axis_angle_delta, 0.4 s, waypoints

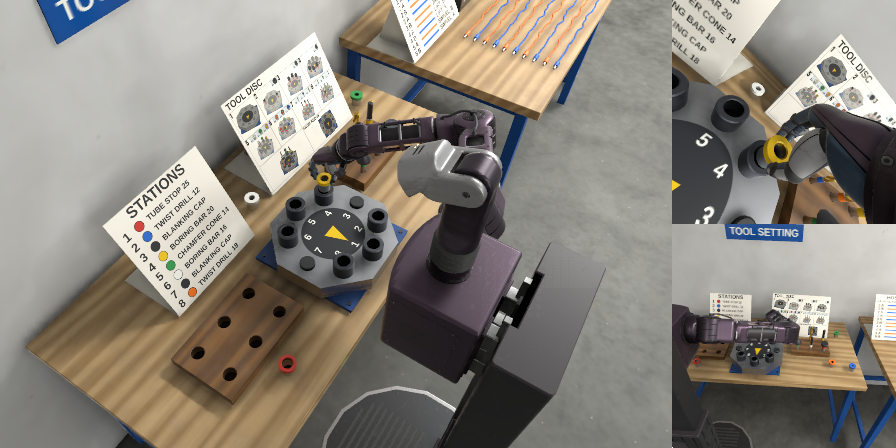R 505 -342 927, 0 0 -100, 100 0 0, 34, tips 11 15 104, 20 62 106, 5 62 105, -9 36 47, -18 35 43. Base. Camera -47 472 1997, 33 -52 -79, -84 -54 1

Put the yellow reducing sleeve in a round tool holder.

position: 0.1 0.1 -1.1; gripper: 2.0; thumb: 0.3 2.7 -0.8; index: -0.2 -1.4 -0.3; middle: -0.1 -1.5 -0.5; ring: 0.0 0.0 0.0; little: 0.0 0.0 0.0
base: 0.0 0.0 0.0
